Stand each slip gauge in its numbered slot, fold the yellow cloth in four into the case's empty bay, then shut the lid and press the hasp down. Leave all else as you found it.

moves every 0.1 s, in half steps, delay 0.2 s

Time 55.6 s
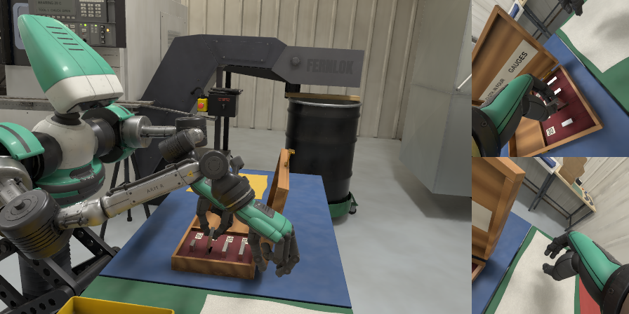C516 R520598406505600500597495477017t515531624i524562625m506563625r490540566l478539559e415581403 L490606455492599513401491511004t515464624i523445626m506445625r490457556l478459551e467565537

hold
hold
L498498501502500499500
hold
hold
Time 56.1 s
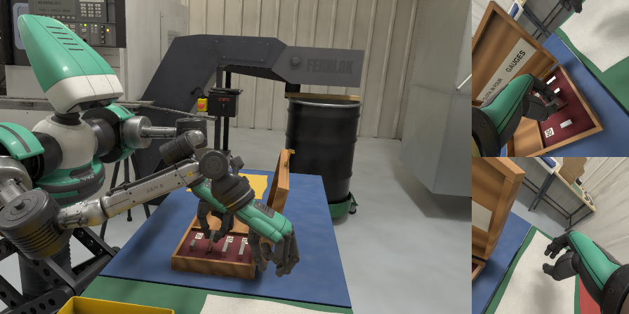C516 R520598406505600500597495477017t515531624i524562625m506563625r490540566l478539559e415581403 L490607455492599513401491511004t515464624i523445626m506445625r490457556l478459551e467566537

L498498501500504500500
L494500502500508500500
L494502502
L498504501500502500500
L500506500
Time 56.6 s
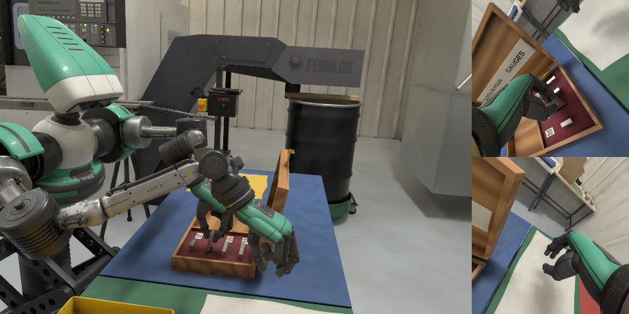C516 R520598406505600500597495477017t515531624i524562625m506563625r490540566l478539559e415581403 L489608455493599514401491514004t515464624i523445626m506445625r490457556l478459551e467566538

L500506500
L500506500
L500506500
L497504497499502492500e500494500
L492504495497502486500
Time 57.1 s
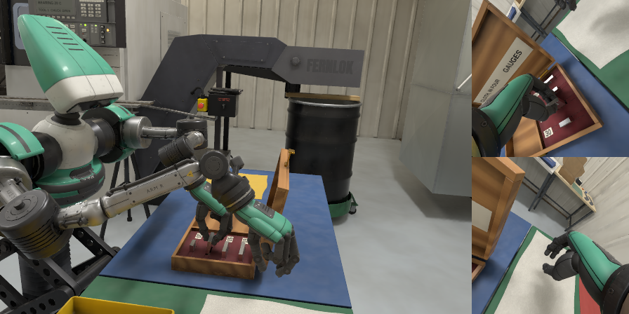C516 R520598406505600500597495477017t515531624i524562625m506563625r490540566l478539559e415581403 L489610455493599514401491514004t515464624i523445626m506445625r490457556l478459551e468567538

L491502499495502485500
L493504505491502486500
L495506508484500491500
L495506510479500495500
L498502507486500497500
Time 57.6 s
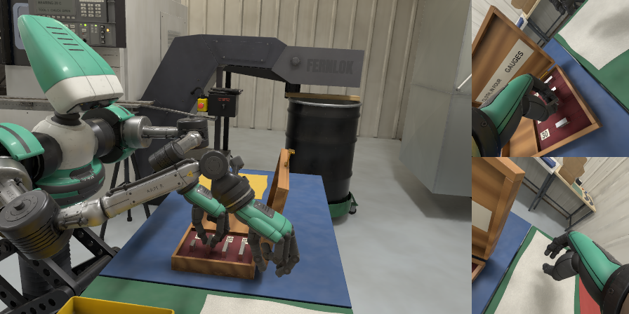C516 R520598406505600500597495477017t515531624i524562625m506563625r490540566l478539559e415581403 L488611455505600508401503516004t515464624i523445626m506445625r490457556l478459551e469567542

hold
hold
L498498501500500500500
hold
L501502502
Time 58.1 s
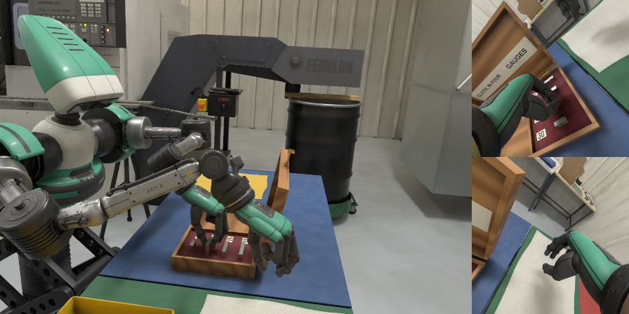C516 R520598406505600500597495477017t515531624i524562625m506563625r490540566l478539559e415581403 L488612456507600500401507516004t515464624i523445626m506445625r490457556l478459551e470568545

L501508502
L498510501
L498510501
hold
L500502500
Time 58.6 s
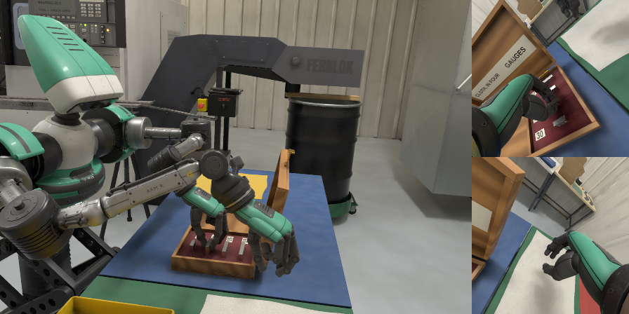C516 R520598406505600500597495477017t515531624i524562625m506563625r490540566l478539559e415581403 L488614456507600500401507516004t515464624i523445626m506445625r490457556l478459551e470569546

hold
Lt500485495i499508497m499507497
hold
Rt500494500i500507500m500506500 Lt500492498i499504499m500504499
Rt500488500i500512500m500511500 Lt501500500i499500500m501500500
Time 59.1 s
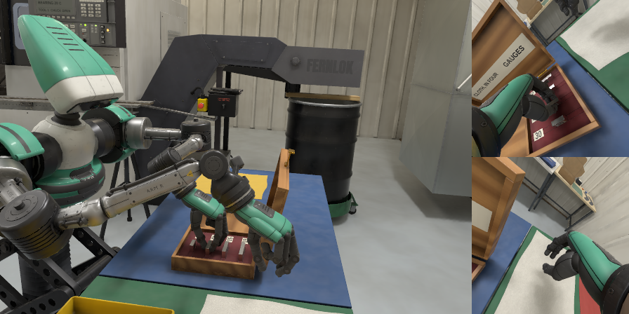C516 R520598406505600500597495477017t515531624i524562625m506563625r490540566l478539559e415581403 L488614456507600500401507516004t515464624i524445626m506445626r490457556l478459551e470570546

Rt500484500i500516500m500515500 Lt500501500i499499500m501499500
Lt500502500i500498500
Li500498499m500498499
Lt500502500i500497500m500497500
Lt500504500i500495500m500494500r500502504l500500502
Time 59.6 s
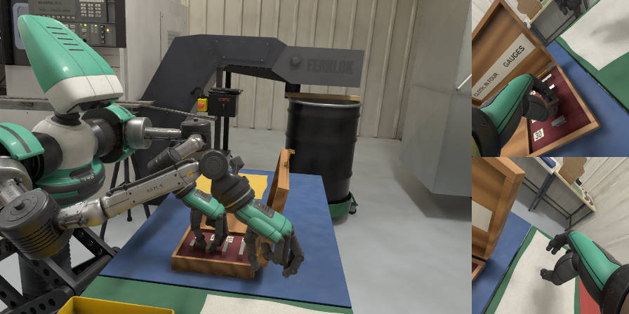C516 R520598406505600500597495477048t515516624i524579625m506578625r490540566l478539559e415581403 L488614456507600500401507516008t515466624i523443626m507444626r490457556l478459551e470570546

Lt500502500l500501503
Lr500502507l501502506
Lr500500504
R492500507 L501488502r500500504l500500503
R476500521500502500500 L501466502r500500502l500500502e499478503
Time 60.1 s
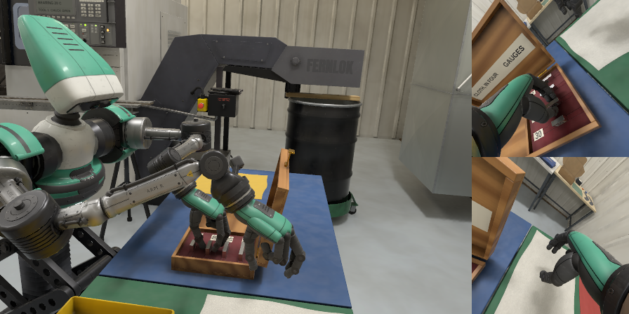C516 R520598406505600500597495477050t515514624i524579625m506579625r490540566l478539559e415581403 L488614456507600500401507516016t515469624i523438626m507438626r490459561l478460555e470570546

R459498538 L499448515r500500502l500500502
R444498556 L498440541500502500500r500500502
R439500571501502502500 L498454571500504500500
R441500583 L499480596501504502500r500501501
R446502592 L500498606501506504500e502500612
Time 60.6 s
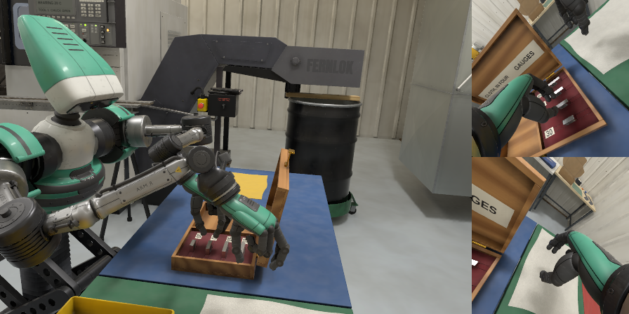C516 R510598416505600499597495476050t515514624i524579625m506579625r490540566l478539559e408585398 L488603462507600500402507517017t515469624i523438626m507437626r490459565l478460559e471564554

R452504596 L499502609501506504500
R461504599501502504500 L497502610501506502500
R471506602e532498525 L496504608501506502500
R478506604501502504500 L499502609501506502500
R482506604 L499502609501504504500
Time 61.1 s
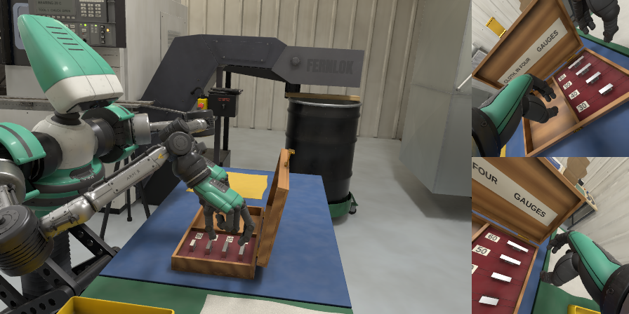C516 R497599441504600500597496475050t515514624i524579625m506579625r490540566l478539559e410586401 L488603491506600499403506522017t515469624i523438626m507437626r490460566l478460559e468566585

R487506605499502503500 L498504607501504504500
R489506604499504503500 L498502607503506501500e427506605
R489506604 L499502609503506501500e413504601
R486506603 L499502609501506502500
R486506603500502500500 L498500607501504502500
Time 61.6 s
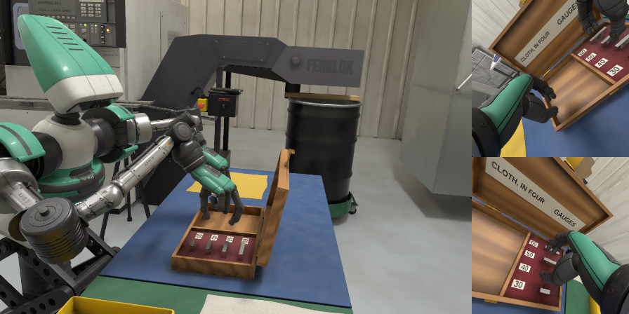C516 R493602470502600499596498472050t515514624i524579625m506579625r490540566l478539559e424587415 L487604520504600499404504527017t515469624i523438626m507437626r490460566l478460559e450569615

R487508605501502502500e541480566 L499502609501504504500
R489506604e536452559 L501502608501506504500
R488506602e532436559 L501502608501506502500
R488506591501502502500e525436557 L498500605503504501500
R490506578e518448555 L498502601503504501500
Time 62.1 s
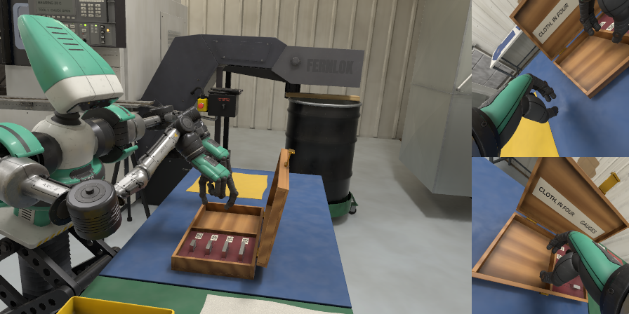C516 R490604499501600499596499471050t515514624i524579625m506579625r490540566l478539559e434578432 L487605550501600499405501532017t515469624i523438626m507437626r490460566l478460559e419573633

R493504558e510472545 L500502587501504502500
R495502538502500499500 L500500570
R496502523 L500500547502502499500e463510503
R497502516e502490512 L501500527
R499500509e503486508 L501500515
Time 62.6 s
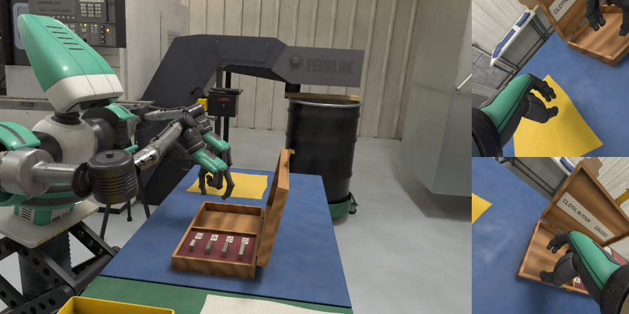C516 R488605516500600500595500470050t515514624i524579625m506579625r490540566l478539559e437571443 L486605573500600499406501535017t515469624i523438626m507437626r490460566l478460559e399575636

L500502513501500502500
R500498500 L499498509
L499498504
hold
hold
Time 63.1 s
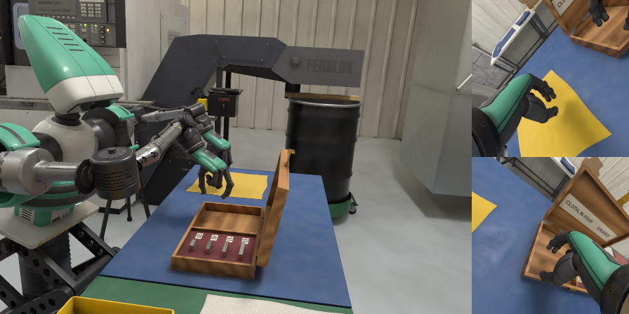C516 R488605517500600500595500470050t515514624i524579625m506579625r490540566l478539559e437569444 L487605577500600500407500536017t515469624i523438626m507437626r490460566l478460559e398576636

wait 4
L499500498
hold
hold
hold
B500503503
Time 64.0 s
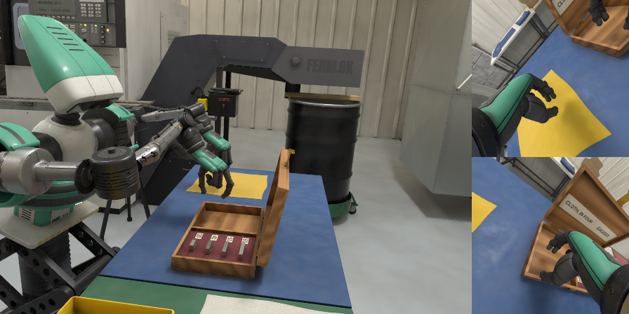C516 R488605517500600500595500470050t515514624i524579625m506579625r490540566l478539559e437569444 L487605577500600500407500536017t515469624i523438626m507437626r490460566l478460559e398576636

B500512510
B499525520
B498536529
B498543535
B498545536
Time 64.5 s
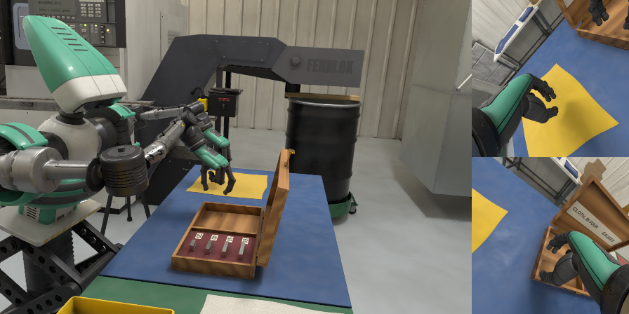C516 R490605532500600501597500475050t515514624i524579625m506579625r490540566l478539559e444569457 L485605592500600500405500531017t515469624i523438626m507437626r490460566l478460559e394576647

B497541534
B498534529
B499524520
B500511509
hold
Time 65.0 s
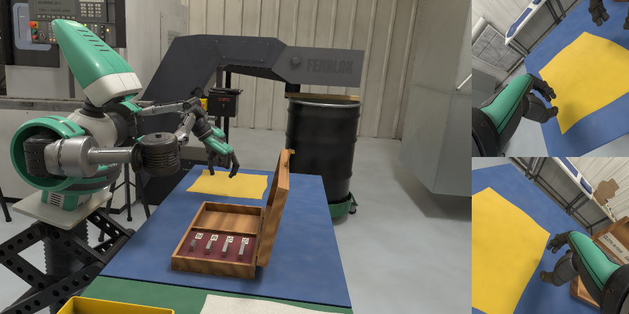C516 R492605569500600499599500487050t515514624i524579625m506579625r490540566l478539559e454569487 L480606627500600499402500520017t515469624i523438626m507437626r490460566l478460559e383576669

hold
hold
hold
hold
hold
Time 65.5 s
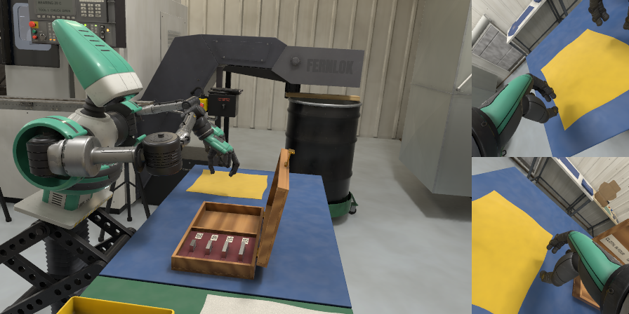C516 R492605568500600500599500487050t515514624i524579625m506579625r490540566l478539559e455569487 L480605627500600500402500519017t515469624i523438626m507437626r490460566l478460559e383576669

L499498498
hold
hold
R498506501 L516502498t500501500i501499500m500499500
R497510499 L537502495t500507500i501493500m500493500
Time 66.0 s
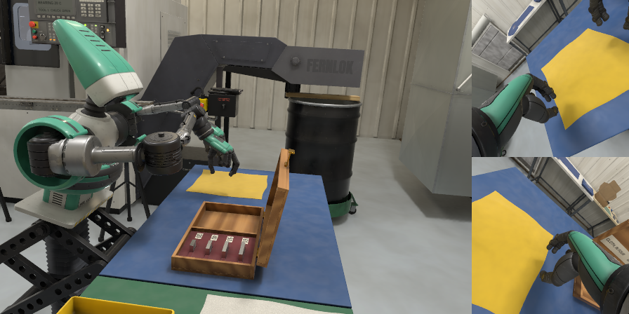C516 R492605568500600500599500487050t515514624i524579625m506579625r490540566l478539559e455569488 L480605627500600500402500519017t515469624i523438626m507437626r490460566l478460559e383576670

R499508498 L554504491t500512500i500488500m500488500
L562504490t500515500i500485500m500485500
L558504490
L548502491
L535502496
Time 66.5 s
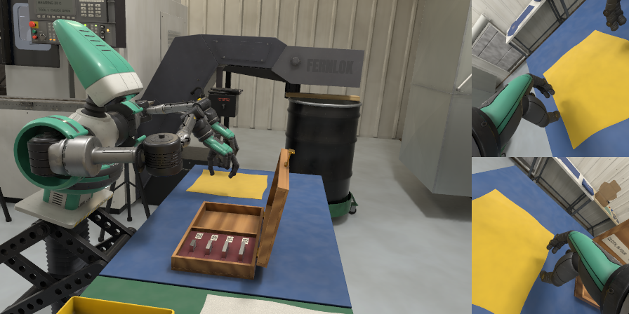C516 R491607568500600500599500487050t515514624i524579625m506579625r490540566l478539559e455570487 L494606625500600500402500519046t515483625i524423626m507422626r490460566l478460559e397574671

L523502498
L510500498
hold
hold
hold
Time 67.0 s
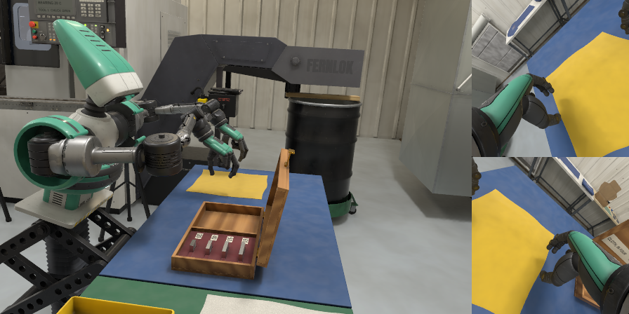C516 R491607568500600500599500487050t515514624i524579625m506579625r490540566l478539559e455570487 L500607624500600500402500519050t515485624i524421626m507421626r490460566l478460559e403573671

hold
R501522497 L500520500500502500500
R501544497501502502500 L500540500
R503554497 L501552497
R503554497 L501550497
R501542497 L500540500500502500500
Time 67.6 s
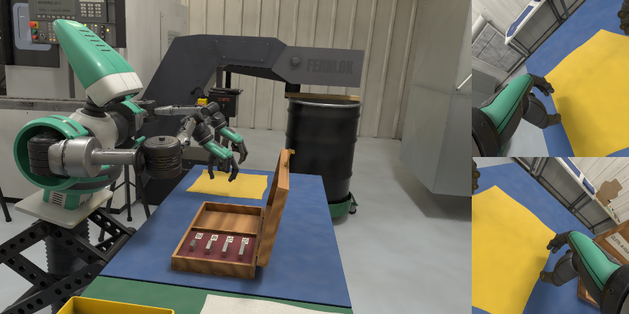C516 R492613568500600500599501486050t515514624i524579625m506579625r490540566l478539559e455574487 L500613624500600500402500520050t515485624i524421626m507421626r490460566l478460559e402573671

R499530498 L500526500
R499522498 L500522500
R499520498e500502500 L500518500
L500510500
R498510501
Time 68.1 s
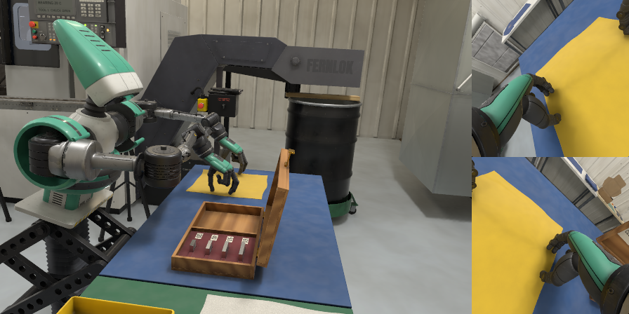C516 R492622567500600500599500486050t515514624i524579625m506579625r490540566l478539559e455577486 L500622624500600500402500521049t515485624i524421626m507421626r490460566l478460559e402573671

Rm501500501
Lm499499500
Rt500503501i500497501m501498501 Lt500496500i500503500m500503500
R500508500t500505500i500495500m500496500 L500506500t500494500i500505500m500505500
R500506500m500495500 L500504500
Rt500505500i500494500m500495500 Lt501495500i500505500m500505500
Rt500504500i500495500m500496500 Lt501496500i500505500m500505500
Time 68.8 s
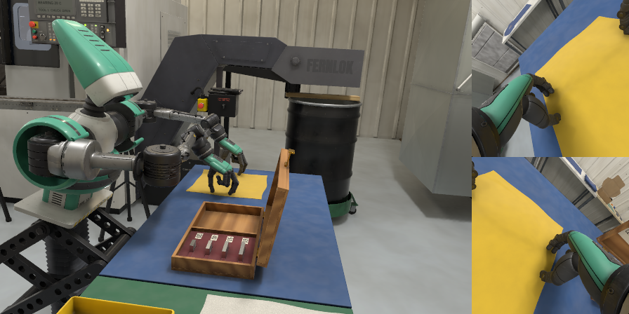C516 R492622567500600500599500486046t515516624i524577625m507577625r490540566l478539559e455577486 L500622624501600500402501521044t514483624i524424626m507424625r490460566l478460559e402573671

Rt500504500i500495500m500496500 Lt500496500i500506500m500505500
Rt500504500i500495500m500496500 Lt500496500i500506500m500505500
Rt500504500i500495500m500496500 Lt500496500i500506500m500505500
Rt500504500i500495500m500496500 Lt500495500i500506500m500505500
Rt500505500i500495500m500496500 Lt500495500i500506500m500505500
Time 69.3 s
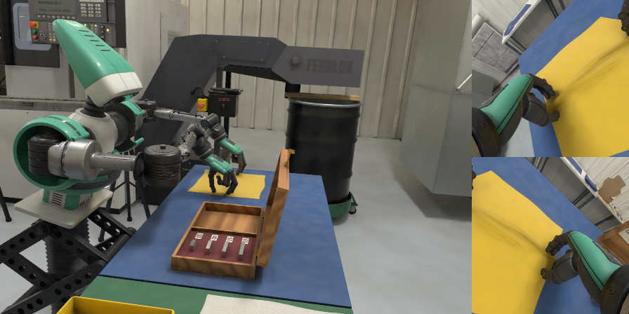C516 R492622567500600500599500486035t515521624i524571625m507570625r490540566l478539559e455577486 L500622624500600500402500521031t515477625i524431626m507431625r490460566l478460559e402573671

Rt500505500i499495500m500496500 Lt500495500i500506500m500505500
Rt500505500i499495500m500496500 Lt500495500i500506500m500505500
Rt500505500i500495500m500496500 Lt500495500i500506500m500505500
Rt500505500i500495500m500496501 Lt500495500i500506500m500505500
Rt500505500i500495500m500496501 Lt500494500i500506500m500505500
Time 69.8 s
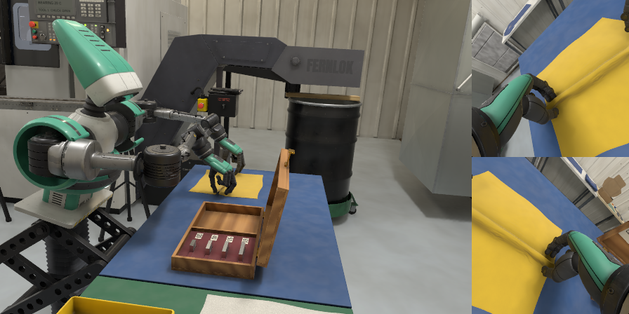C516 R492622567500600501599500486023t515526625i524563625m507564625r490540566l478539559e455577486 L500622624500600500402500521017t515471625i524440626m507439625r490460566l478460559e402573671

Rt500505500i500495500m500495500 Lt500494500i500506500m500505500
Rt500506500i500495500m500495500 Lt500494500i500506500m500505500
Rt501506500i500495500m500495500 Lt500494500i500507499m500505500
R500506500t501506500i500495500m500495500 L498504501t500494500m500506500
R497498497t500506500i500495500m500495500 L497498499t500493500m500506500
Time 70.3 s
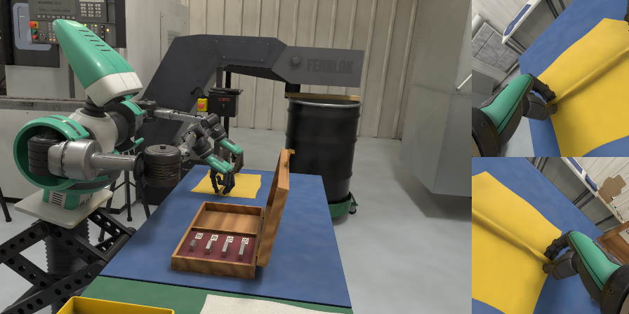C516 R492622567500600500599500486009t514532625i524556625m506557625r490540566l478539559e455577486 L500622624501600500402501521001t515464625i524448626m507447626r490460566l478460559e402573671

R494488494t500506500i500495500m500495500 L494488496t501493499i499503499m500502499
R488472490t500506500i500494499m500495500 L486470490t501487496i498506498m499505497r500500499
R482456485t500508499m500494499 L480454486t502481493i497508497m498509495r500500497l501500498
R477446483i499497499m500497499 L479446484t502478492i496510496m498511495
R477446483t500512496i498495498m499494497r500500499e500472487 L479448484r500500497l501500497e499506503
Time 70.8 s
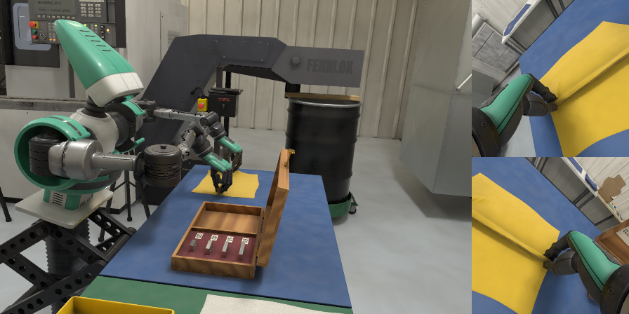C516 R490618566500600500599500486000t515537626i525550626m507551626r490540566l478539559e455575484 L498617622500600500402500521000t515462626i525451625m507449626r490460565l478460559e400573671

R484458486t501519494i497492497m498491496r500500497l501500498e498462488 L483458487r500500497
R490472489t502523492i496490496m498489494e497460491 L488470491l500500498
R494484494r500500497l501501497e497472497 L494484496r500500497l500500498
Rr500500497e499494498 Ll500499498
Rl500500498 Lr500499497l500499498
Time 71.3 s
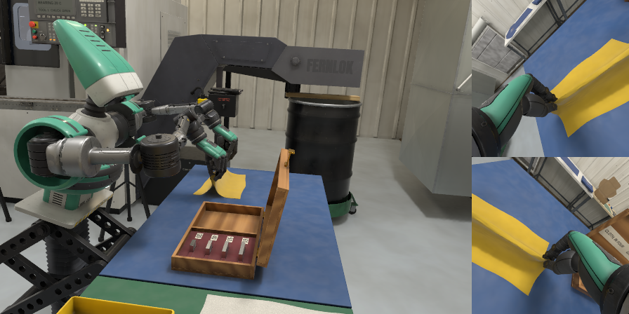C516 R486607562500600500599500486000t514538626i524549625m506550627r490540564l479540557e454567481 L493606619500600500402500521000t514462626i524451625m505451626r490460561l479460555e400574671

Rr500500497l500500498 Ll500499498
Rl500500498 Lr500499498l500499498
Rr500501497l500501498 Ll500499498
R497498499r500501497l500501498 L501498502r500499499
R494484494l500501498e497478497 L495482498
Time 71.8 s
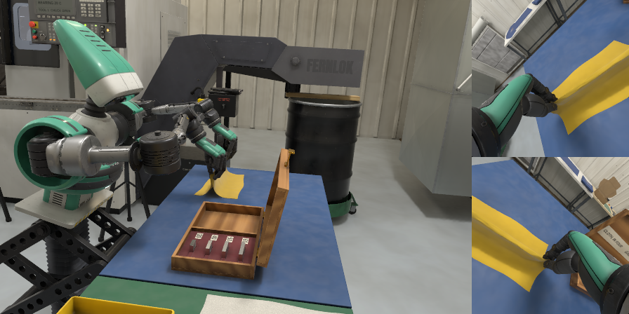C516 R485607562500600500599501486000t514538626i523549625m506550626r490540560l479540554e454567481 L493606619500600500402500521000t514462626i524451625m505451626r490459557l478459552e400574671

R487464488r500501498l500501498e492454490 L486464490r499499499
R477442478e486438479 L477442483r499499499
R469428473r500501499e477418477 L473426478
R469420468r500501499e473420473 L473418472500498500500r500499499
R477426466498500501500e469432473 L478424468
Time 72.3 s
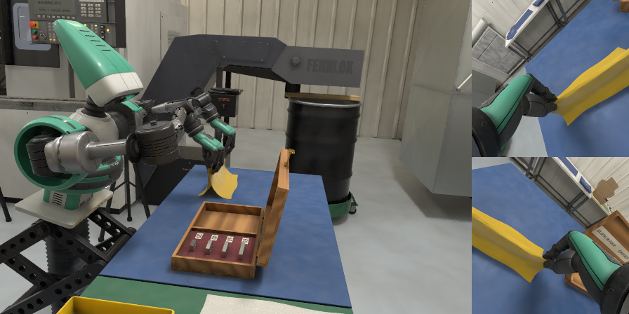C516 R482597559500600501599500486000t514538626i523549625m506550626r490542557l478542551e451554477 L489597616500600500402500521000t514462626i524451625m505451626r490458556l478458551e401573671

R506472464r500501499e476458468 L506472468
R536526466e492498471 L538528469
R554554472 L554556474
R555562476 L556564478
R555562480501500504500 L555562482501500504500
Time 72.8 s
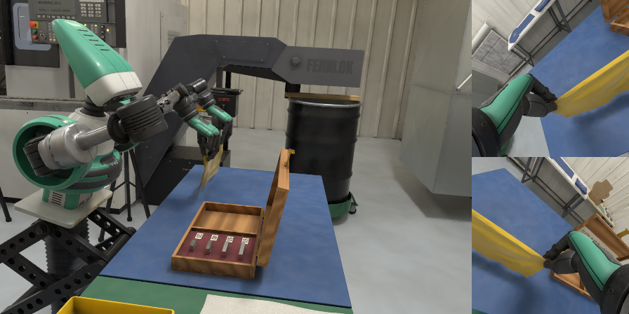C516 R483590551500600500599500486000t514538626i523549625m506551626r490543556l478542551e447547469 L491589607500600500402500520000t514462626i524451625m505451626r490457556l478458551e412571669

R557560481502500510500t503522492e514550491 L556560484502500510500
R560562483502500516500 L559562487504500516500
R563562486503500520500 L562562488504500518500
R560554489504500516500 L561556491504500516500
R554546489502500512500 L555548493502500512500
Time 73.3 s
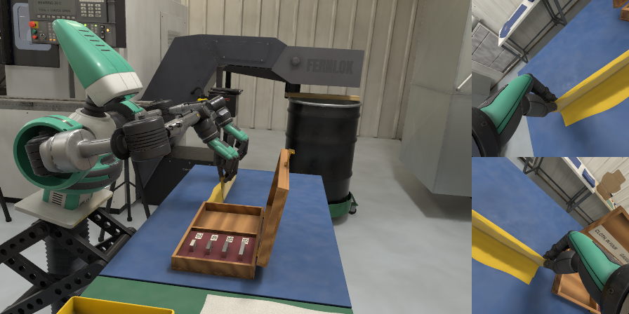C516 R498607546490599501598510486000t514538626i523549625m506550626r490543556l478542551e450559468 L506606603490600502403490520000t514462626i524451625m505451626r490457556l478458551e428572664

R549540489 L549542493502500506500
R546536492 L544538493e531502480
R538530493 L537528495
R525522493 L526518497
R513510495 L513512500
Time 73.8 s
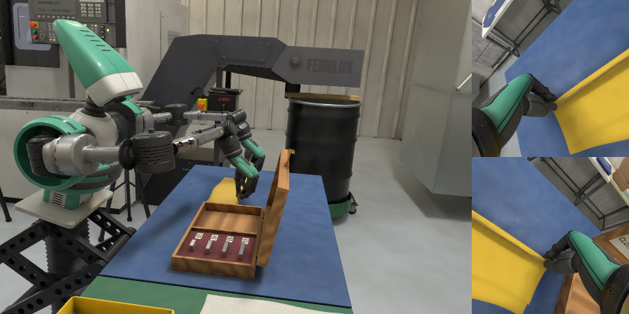C516 R511618544482598502597518486000t514538626i523549625m506550626r490543556l478542551e453566472 L519617600482598503404482520000t514461626i524451625m505451626r490457556l478458551e439573657

hold
L501502502
hold
Rt503521492m499491494 Lt502479492i497509496m500508495
Rt502511496i500500499m500499498r500499502l500499501 L501500502t502490496i499500500m501499498r500501502l500501501
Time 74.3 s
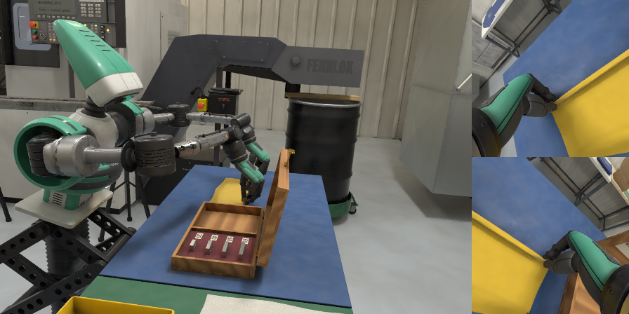C516 R514620543483598503597517486000t514538626i523549625m506551626r490543556l478542551e453566472 L522619600483598503404483520000t514461626i524451625m505451626r490457556l478458551e440573656

R500500500t501492499i502517502m501516500r500498506l501499503 L501498502t501509499i501483502m502483500r500502506l501502505
Rt501478499i501526501m500526500r500497507l501498507 Lt500522499i500473502m502471501r500503507l500501505
Rt501474499i500528499m500522499r500499507l501498506 L500500500t500527499i501473499m501475500r500501507l501502507
Rt500482499i499517498m500516499 Lt500518499i499483498m500485499
R500494500i499508499r500500503l500499502 L499496498t500507500r500499503
R500476500t500499500l500500502e498484501 L499478498r500500502l500500501
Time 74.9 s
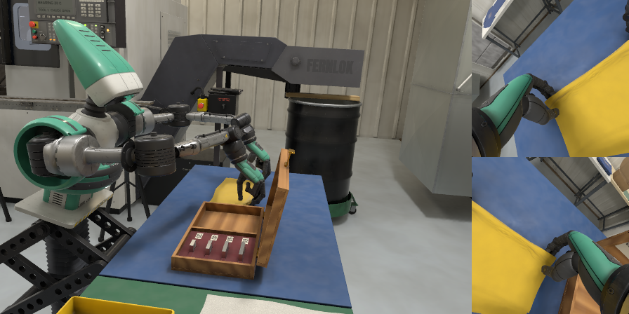C516 R514620543483598502597517486042t515518625i524575626m506574625r490540564l479539558e453566473 L522619600483598503404483520043t515482624i525425626m507424626r490460564l479461558e440573656

R498456501m500501500e496474501 L499460498500502500500i500499500
R486444507500496500500e496472499 L496448495500506500500
R474444516502490499500 L493446492499512498500
R476464515501478497500 L493464492497522497500
R483482512502468495500 L496480495497530497500
